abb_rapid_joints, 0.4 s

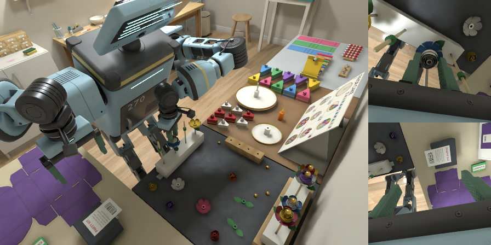R joints 25 111 27 123 -56 101 -139, 321 -381 364, 0 0 -100, 0 -100 0, 110. L joints 125 4 -98 118 -83 79 -53, 300 -42 163, 0 0 -100, 27 -96 0, 32. Torso joints 433. Base. Camera 772 -450 819, -51 52 -68, 76 65 -7
T_ROB_R: MoveAbsJ [25.4,110.8,27.0,122.9,-56.5,100.6,-139.1], vmax, fine, tool0;
T_ROB_R: g_MoveTo 110.0;
T_ROB_L: MoveAbsJ [124.9,4.5,-97.9,117.8,-83.3,78.9,-52.6], vmax, fine, tool0;
T_ROB_L: g_MoveTo 32.0;
Set_torso [432.8];
Set_base [0.0,0.0,0.0];

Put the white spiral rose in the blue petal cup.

T_ROB_L: MoveAbsJ [123.5,4.2,-99.5,117.8,-85.4,78.0,-52.2], vmax, fine, tool0;
T_ROB_L: g_MoveTo 29.9;
Set_base [-0.1,0.2,0.0];
